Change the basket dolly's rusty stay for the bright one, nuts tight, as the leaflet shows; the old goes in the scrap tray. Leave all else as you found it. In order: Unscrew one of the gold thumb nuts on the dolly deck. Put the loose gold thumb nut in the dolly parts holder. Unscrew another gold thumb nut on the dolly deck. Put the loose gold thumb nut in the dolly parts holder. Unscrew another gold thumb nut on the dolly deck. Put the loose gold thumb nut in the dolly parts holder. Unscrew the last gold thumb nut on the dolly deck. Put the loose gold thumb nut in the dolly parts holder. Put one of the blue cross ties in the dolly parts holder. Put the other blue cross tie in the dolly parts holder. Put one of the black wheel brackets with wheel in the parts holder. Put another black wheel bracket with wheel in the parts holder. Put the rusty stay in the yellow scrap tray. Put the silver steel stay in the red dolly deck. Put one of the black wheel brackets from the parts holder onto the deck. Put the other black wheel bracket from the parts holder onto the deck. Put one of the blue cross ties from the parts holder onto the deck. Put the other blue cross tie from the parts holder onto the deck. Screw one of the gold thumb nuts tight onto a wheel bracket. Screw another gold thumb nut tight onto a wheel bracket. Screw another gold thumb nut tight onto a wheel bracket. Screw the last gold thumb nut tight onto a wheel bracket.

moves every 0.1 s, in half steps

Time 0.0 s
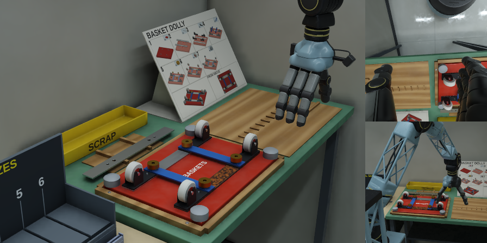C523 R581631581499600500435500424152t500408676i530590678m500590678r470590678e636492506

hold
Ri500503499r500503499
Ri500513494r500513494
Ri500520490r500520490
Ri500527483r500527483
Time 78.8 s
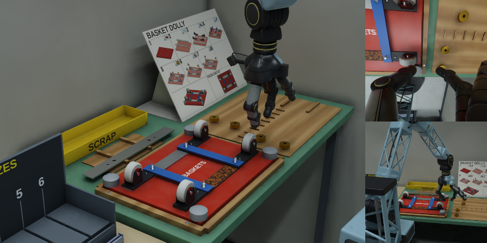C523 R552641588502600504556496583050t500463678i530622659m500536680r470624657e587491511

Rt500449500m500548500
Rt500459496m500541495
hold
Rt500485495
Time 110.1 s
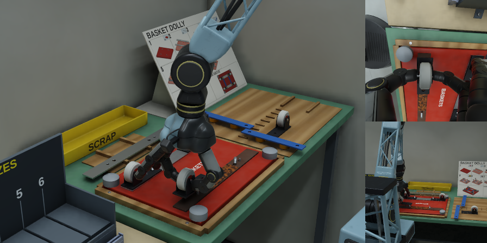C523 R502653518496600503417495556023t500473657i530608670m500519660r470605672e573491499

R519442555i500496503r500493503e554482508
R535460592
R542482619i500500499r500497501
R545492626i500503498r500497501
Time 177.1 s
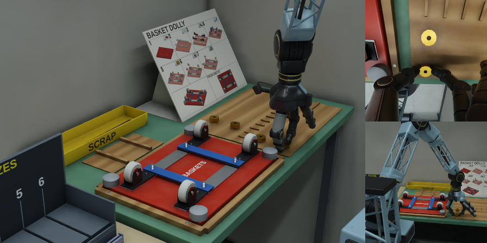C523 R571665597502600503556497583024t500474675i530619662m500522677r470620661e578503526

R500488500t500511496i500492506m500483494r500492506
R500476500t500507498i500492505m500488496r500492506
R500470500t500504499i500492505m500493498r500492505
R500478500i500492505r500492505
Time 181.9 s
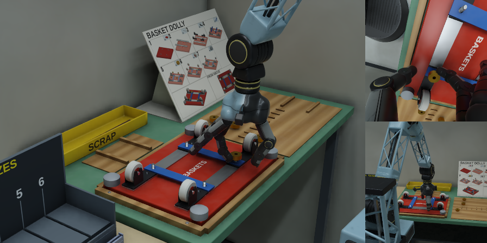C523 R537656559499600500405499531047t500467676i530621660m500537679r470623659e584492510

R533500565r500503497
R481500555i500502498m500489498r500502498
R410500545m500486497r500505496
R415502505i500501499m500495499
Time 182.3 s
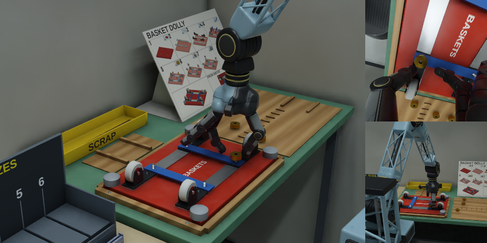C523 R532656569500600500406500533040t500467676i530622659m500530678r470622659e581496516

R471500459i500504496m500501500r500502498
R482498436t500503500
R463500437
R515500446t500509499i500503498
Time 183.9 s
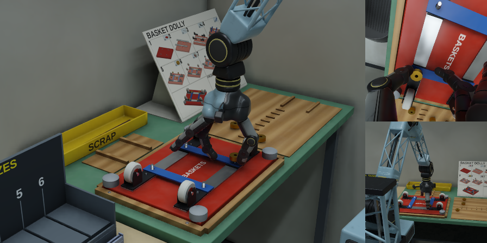C523 R525656559500600500405500533047t500460677i530625657m500530678r470624657e578495512

R586500457t500512498
R585498495t500506499
R531498540t500501500
R519502561m500496499
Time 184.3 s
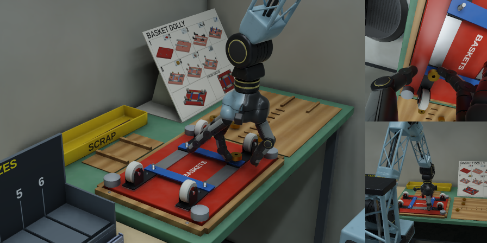C523 R537656559499600500405499532046t500468676i530625657m500537679r470624657e584492510

R534500560m500494498
R483500553m500490498
R408502545m500487497
R413502505m500495499
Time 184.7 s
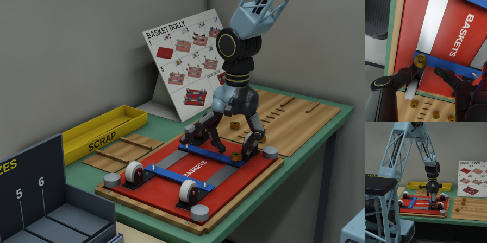C523 R529657570500600500406500533039t500466676i530625657m500529677r470624657e581496516

R471500459m500501500
R484498438m500502501
R464500434m500502501
R513500442t500508498
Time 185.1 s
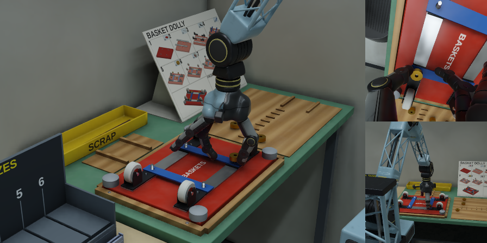C523 R525657559500600500405500533047t500460677i530625657m500531678r470624657e578495512

R586498455t500512498
R587498495t500506499
R532500542t500501500
R518504564
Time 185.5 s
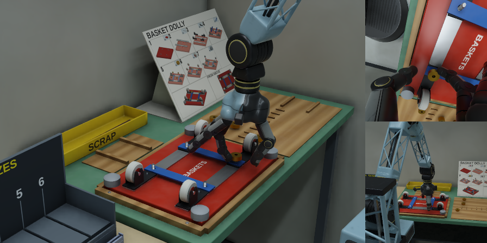C523 R537656560499600500405499532046t500468676i530625657m500537679r470624657e584492510

R534500560m500493499
R482498551m500490498
R407500543m500488497
R413502505m500496499
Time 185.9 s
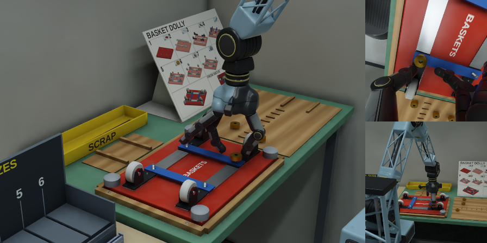C523 R529656570500600500406500533039t500466676i530625657m500529677r470624657e581496516

R471502459m500501500
R484498438m500502501
R458500436
R481500454t500508499
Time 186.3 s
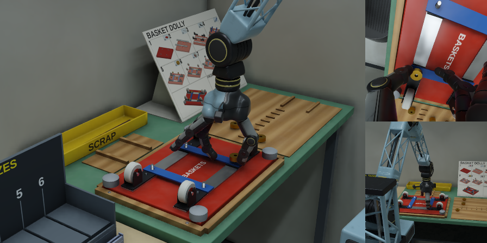C523 R525656559500600500405500533048t500459677i530625657m500530678r470624657e578495512

R532500470t500513498
R547498483
R521500495t500502499
Rt500499500
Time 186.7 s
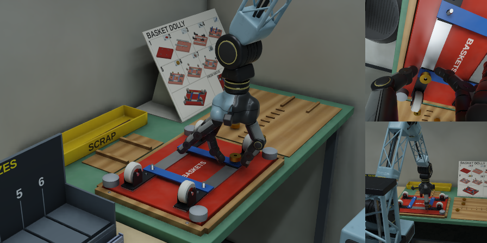C523 R531656556500600500406499533038t500469675i530625657m500531678r470624657e580493509

R501500502
hold
hold
R530502489
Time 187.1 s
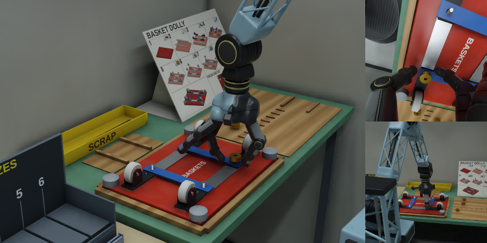C523 R531656556500600500406500533040t500468676i530625657m500531678r470624657e580493510

R554502485
R540500511
R508500546
R516502564
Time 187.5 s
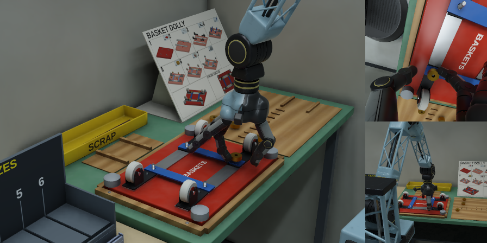C523 R537657558499600500405499532046t500467676i530625657m500537679r470624657e584492511

R533500558m500492498
R482500551m500490498
R414500543m500488497
R418502503m500496499
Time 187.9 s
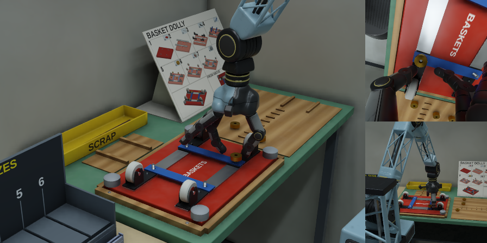C523 R533657569499600500406500533038t500467676i530625657m500529677r470624657e581496516

R473500459m500501500
R484498438m500503501
R465500436
R512502445t500508499
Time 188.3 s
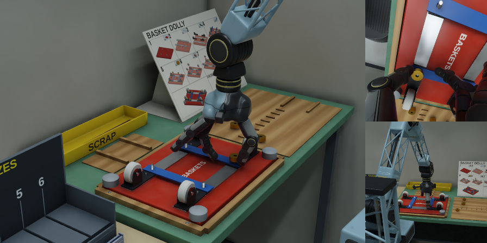C523 R526657559500600500405500533046t500461677i530625657m500531678r470624657e578495512

R582500456t500511498
R582498497t500506499
R529498541t500501500
R518502564
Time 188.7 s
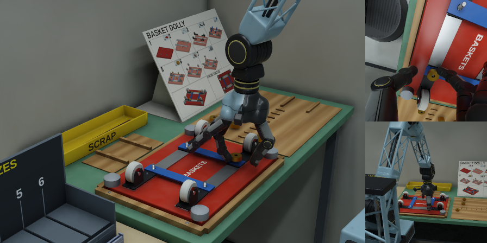C523 R537657560499600500405499532045t500468676i530625657m500536679r470624657e584492510

R534500560m500494499
R485498552t500499500m500491499
R413500541m500489498
R418502502m500496499
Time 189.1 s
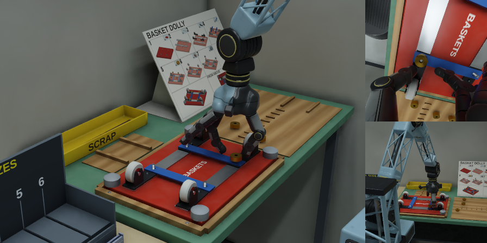C523 R530657570500600500406500533039t500466676i530625657m500529678r470624657e581496516

R473500459m500501500
R482498438
R463500439
R513502447t500507499
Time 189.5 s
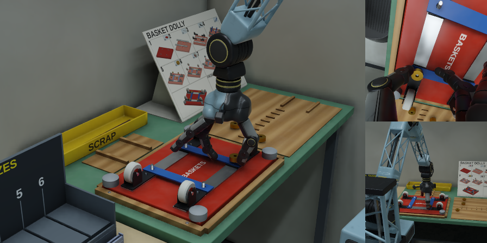C523 R527657560500600500406500533048t500459677i530625657m500530678r470624657e578495512

R583498458t500511498
R582498497t500506499
R529500541t500501500
R518504562
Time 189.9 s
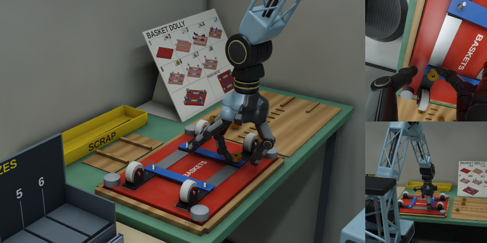C523 R537657560499600500405499532045t500468676i530625657m500536679r470624657e584492511

R533500558m500494499
R482498551m500491499
R414500543t500499500m500488498
R418502503m500496499
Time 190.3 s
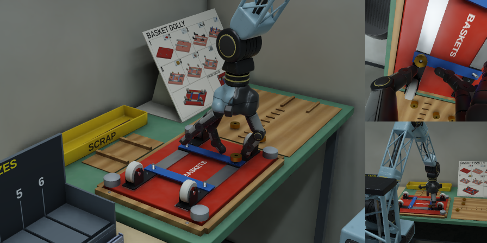C523 R530657570500600500406500533039t500466676i530625657m500529678r470624657e581496516

R473500459m500501500
R484498438
R465500438t500504500
R513502447t500508499
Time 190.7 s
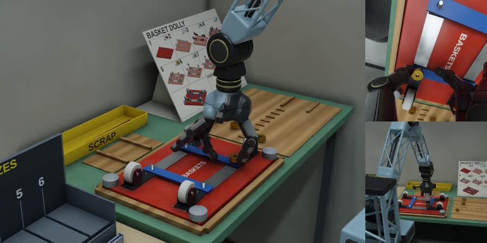C523 R526657559500600500405500533046t500461677i530625657m500531678r470624657e578495512

R580498457t500511498
R582498497t500505499
R529498541t500501500
R518504562t500499500
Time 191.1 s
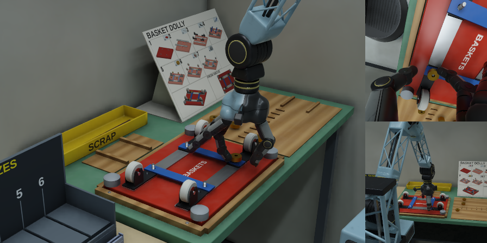C523 R537657560499600500405499532045t500468676i530625657m500536679r470624657e584492510

R533500558m500494499
R484500550m500491499
R414500543m500488498
R418502503m500496499
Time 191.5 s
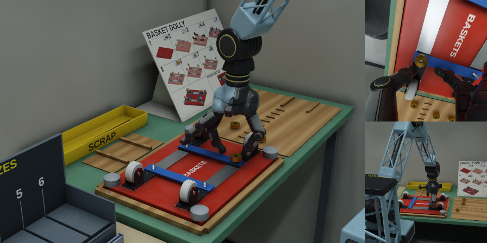C523 R533657569499600500406500533039t500467676i530625657m500530678r470624657e581496517

R473500459m500501500
R484498438
R460500440
R483502457t500507499
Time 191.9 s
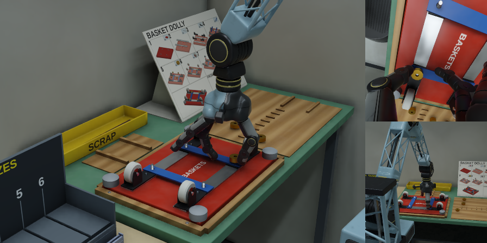C523 R526657559500600500406500533048t500459677i530625657m500531678r470624657e578495512

R528500471t500511498
R543498485t500508499
R521500495t500502500
hold
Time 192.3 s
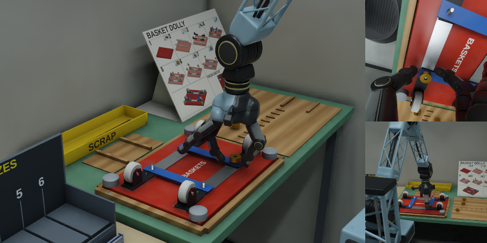C523 R531657556500600500406499533039t500468675i530625657m500531678r470624657e580493510

Rt500499500
R501498504500498500500t500499500
R508502523503494508500
R515504537505490513500t500501500m500499500
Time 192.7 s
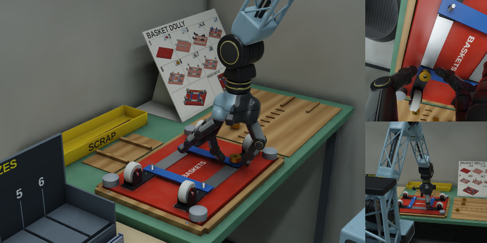C523 R532657559497600501405496530040t500467676i530625657m500531678r470624657e581493511

R515504531504492511500t500504500m500496500
R505504513
Rt500504500m500496500
Rt500504500m500496500
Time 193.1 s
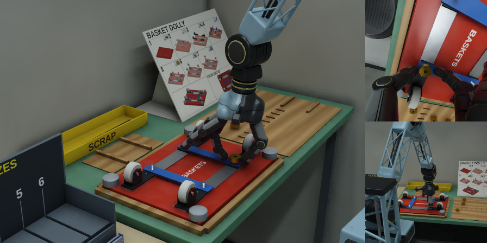C523 R533658562493600502404493528032t500471676i530625657m500527678r470624657e585493514

Rt500504500m500496500
Rt500504500m500496500
R500500500t500499500m500496500
Rt500501500m500501500
Rt500512496i500497503m500483494r500497503
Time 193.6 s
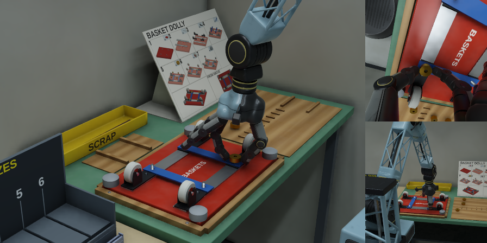C523 R533658562493600502404493528027t500473676i530625657m500523678r470624657e585493514

R500500500500506500500t500524491i500493506m500467484r500493506
R500500500500532500500t500531485i500493506m500456475r500493506
R500500500500558500500t500530486i500492506r500492506
R499498498500574500500t500530486i500492506m500456475r500492506
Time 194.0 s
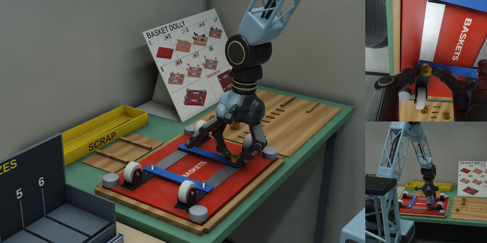C523 R533658562494600503412493547022t500476675i530617663m500521677r470617664e582493512

R497498499500578500500i500492506r500492506
R497498499500580500500i500492505r500492505
R495498498500580500500i500492505m500457476r500492505
R492498496502580499500i500492505r500494504
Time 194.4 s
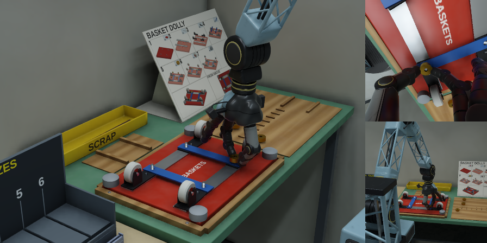C523 R534658562497600505450494586020t500476675i530607670m500520677r470607671e575493506

R490498497502574499500i500492505r500493504
R490498497503548501500
R489498500501520502500i500496502r500498501
R494498500r500498501
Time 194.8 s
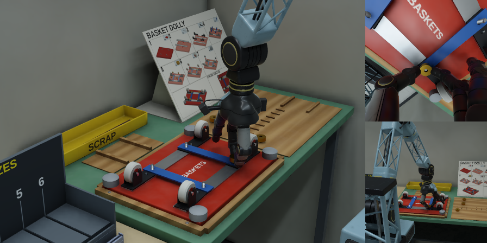C523 R534658562499600506483493598020t500476675i530599675m500520677r470601674e570494501

hold
Ri500498500
hold
Ri500497501r500499500
hold
Rr500498500
Rt500524490m500465482r500498501
Rt500509497m500486495r500500501
R494496500t500499500i500501500m500500501r500501500
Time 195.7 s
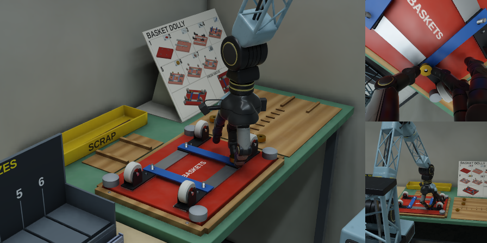C523 R534658562499600507483493598022t500475675i530595676m500521677r470598676e571494501

Rm500501500
hold
R498498501t500500499m500500499
R501498502500496500500t500498499m500502499
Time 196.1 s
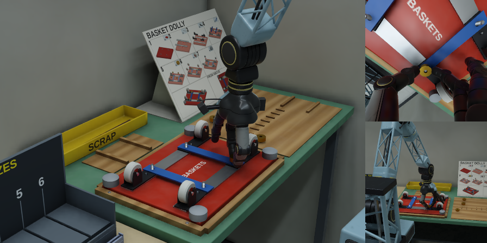C523 R533657562499600507483493598025t500473675i530596676m500522677r470598675e570493501

R501498502500466500500t500494500i500508496m500507500r500508496
R500500500500428500500t500492501i500516491m500508501r500516490
R502500499500406500500i500521487r500520487
R503500501500400500500t500498501i500518487r500517488
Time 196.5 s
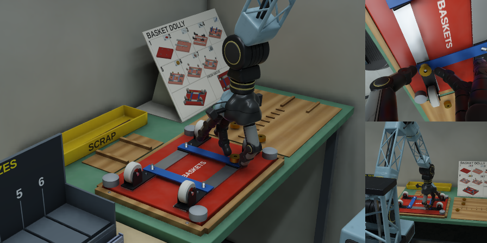C523 R533657562496600506437493577040t500466676i530614666m500530678r470615665e576493505

R503500501498402501500i500512491r500511491
R501500502498402501500t500500501i500508493m500499500r500507494
R500502500498426501500t500503500m500496500
R500502500500464500500t500505500m500495500
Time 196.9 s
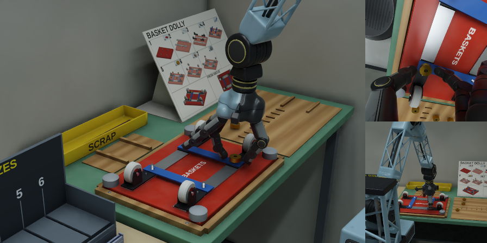C523 R533657562493600502404493528037t500467676i530622660m500528678r470624658e584493513

R500502500t500506500m500495500r500502498
Rt500506500m500495500
Rt500506500m500495500
Rt500506500m500495500
Rt500507498i500503497m500491497r500499501
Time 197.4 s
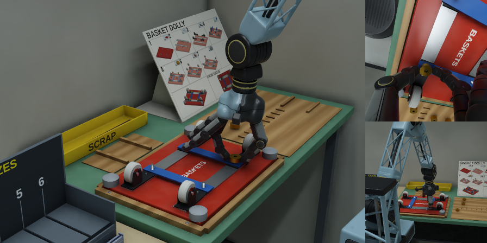C523 R533657562494600502404493528026t500473677i530621660m500523678r470625657e585493514

Rt500518493i500500499m500473488r500495505
Rt500529486i500497503m500458477r500493506
Rt500531485i500494505m500455474r500492507
R499500498500518500500t500531485i500494505m500455474r500491507
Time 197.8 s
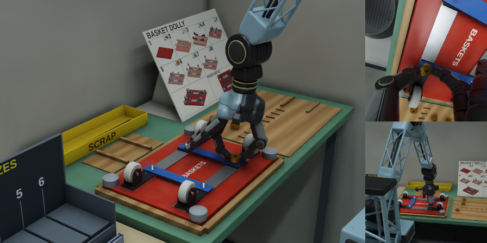C523 R533658562494600502404493528022t500476675i530617664m500521677r470617664e585493514

R499498498501546502500i500493505r500493505
R497498497501564502500t500530486i500495504r500494504
R497498497500570500500i500496503m500456475r500496503
R496498495500572500500r500495503
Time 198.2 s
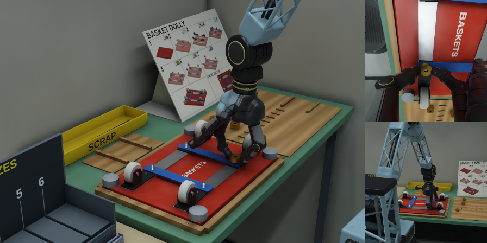C523 R533658562494600504422493562020t500476675i530610669m500520677r470609669e580493510

R497498499500574500500
R498498501500556500500r500498501
R498498501500530500500r500497501
hold
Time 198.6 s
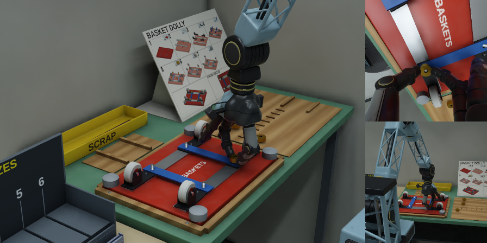C523 R533658562496600506448493585021t500476675i530608670m500520677r470605672e575493505

Rr500496502
Rt500529487m500458477r500495502
Rt500514495m500478491r500498501
Rt500499500m500499500r500502499
R498496501m500501500
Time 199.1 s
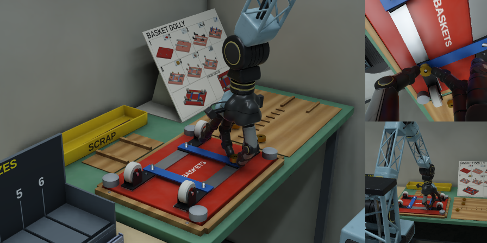C523 R533658562496600506450493586024t500474676i530608670m500522678r470601673e575493505

hold
Rt500500499
Rm500501499
R501478504500504500500t500496500i500502499m500506500r500503498
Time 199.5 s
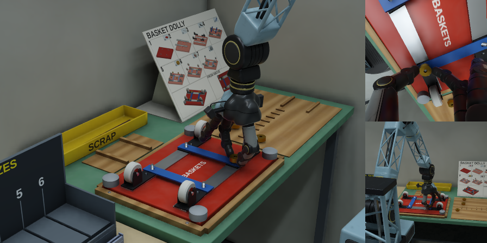C523 R533657562496600506450493587027t500473675i530608670m500523678r470602673e575493505

R505448507500510500500t500493500i500508494m500509500r500512492
R517424530500528500500t500492500i500511492m500507500r500516489
R533422563497552499500t500496500i500508494m500503500r500515490
R547444598497570499500t500499500r500511492
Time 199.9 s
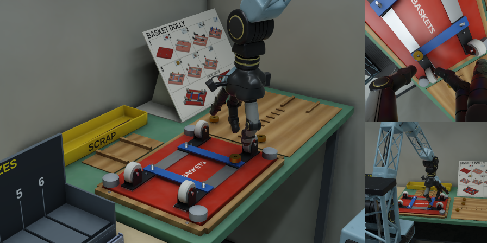C523 R538642571498600506475494597041t500466676i530615665m500531677r470620661e581488499

R558472617497574499500t500501500i500505496r500506495
R564496626497574499500r500503497
R565508630497574499500i500505496e463542564
R558532615497574499500i500505495r500504496
